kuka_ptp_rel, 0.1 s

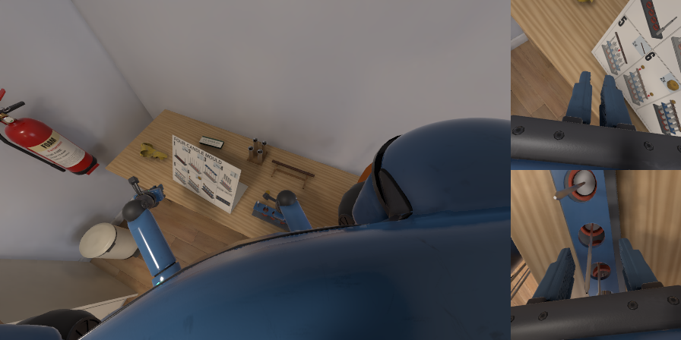R joints 2 -28 115 0 -88 134, 256 -221 882, -1 0 -100, 70 -71 0, 56. L joints 13 -5 109 14 -61 160, 550 276 1013, 70 -6 -71, -8 -100 0, 16. Torso joints 830. Base. Camera 92 -24 1739, 46 -18 -87, -37 -93 0

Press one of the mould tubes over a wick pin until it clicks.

R: PTP_REL {A1 -0.03, A2 -0.05, A3 0.38, A4 0.00, A5 -0.32, A6 0.03}
